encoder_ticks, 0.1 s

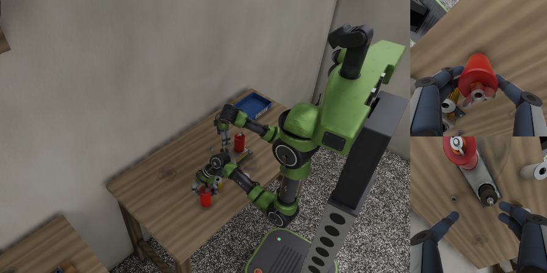R joints -28 16 102 -35 -95 -127, 548 -49 1020, 1 0 -100, -81 58 -1, 71, tips 0 -44 145, 12 44 146, -12 44 147. L joints -8 -7 110 -30 -76 -132, 465 219 909, 0 0 -100, 77 64 0, 50, tips 0 34 145, 12 -33 146, -12 -33 146. Torso joints 728. Base. Camera -148 1029 2304, 42 -57 -70, -81 -58 -2
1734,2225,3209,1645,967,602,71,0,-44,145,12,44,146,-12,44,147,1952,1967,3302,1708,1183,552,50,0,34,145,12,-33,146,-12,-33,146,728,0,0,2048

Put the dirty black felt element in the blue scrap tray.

1705,2184,3194,1636,985,661,71,0,-45,145,12,44,146,-12,44,146,1952,1968,3301,1708,1183,551,35,0,13,140,12,-15,142,-12,-14,142,728,0,0,2048
